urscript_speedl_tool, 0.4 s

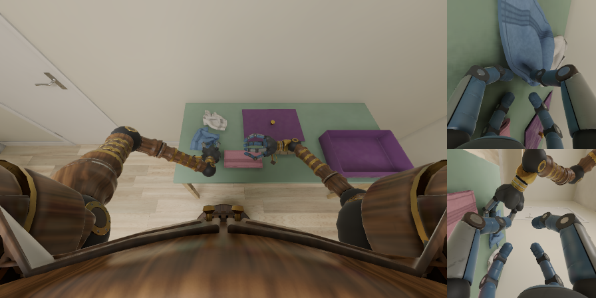R 143 810 439, -100 8 0, -6 -71 70, 60, tips 0 -39 179, 39 0 179, 0 40 179, -40 0 179. L -85 950 515, -1 58 82, -71 -58 40, 48, tips 0 35 179, 34 1 178, 0 -33 178, -34 0 179. Base. Head 0 62. Camera 1786, 0 89 47, 100 0 0

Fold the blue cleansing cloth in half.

speedl(in_tool([0.000, 0.000, 0.000, 0.00, 0.00, 0.00]), a=5) # right
rq_move(177) # right
set_thumb([0.000, 0.000, 0.000]) # right
set_index([0.000, 0.000, 0.000]) # right
set_middle([0.000, 0.000, 0.000]) # right
set_ring([0.000, 0.000, 0.000]) # right
speedl(in_tool([-0.012, 0.011, 0.024, 0.00, 0.00, 0.00]), a=5) # left
rq_move(190) # left
set_thumb([0.000, 0.000, 0.000]) # left
set_index([0.000, 0.000, 0.000]) # left
set_middle([0.000, -0.002, -0.001]) # left
set_ring([0.000, 0.000, 0.000]) # left
set_base([0.000, 0.000, 0.000])
set_head([0.00, 0.00])
